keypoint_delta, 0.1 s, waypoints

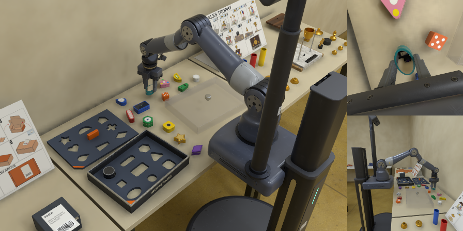R -83 1180 1579, 0 100 0, 87 0 -49, 38. Base. Camera 1232, 2 65 76, 100 -2 0

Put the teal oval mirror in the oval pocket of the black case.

R496458432508499495492500505 B500500500
